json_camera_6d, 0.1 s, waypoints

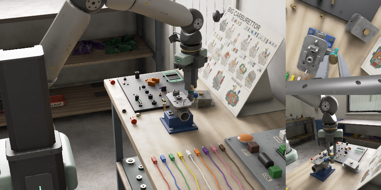R 159 -32 1581, 4 90 44, 74 -32 59, 19. Camera 1649, -3 -90 -44
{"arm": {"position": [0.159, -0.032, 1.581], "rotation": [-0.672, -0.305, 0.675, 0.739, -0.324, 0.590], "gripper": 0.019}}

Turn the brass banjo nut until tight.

{"arm": {"position": [0.159, -0.033, 1.580], "rotation": [-0.048, -0.439, 0.897, 0.998, -0.057, 0.026], "gripper": 0.011}}
